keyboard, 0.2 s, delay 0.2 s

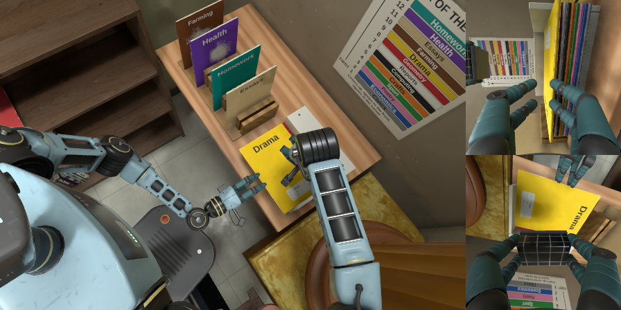R 211 695 215, 18 96 20, -75 0 66, 67, tips 18 -41 132, 19 42 132, -19 42 132, -19 -41 132. L 108 864 188, 85 7 52, -6 100 -4, 18, tips 19 17 131, 19 -17 131, -19 -17 131, -19 17 131. Base. Camera 1724, 3 95 31, 100 -3 0

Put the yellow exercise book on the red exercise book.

R> a1 x15 thumb 1 0 0 L> x1
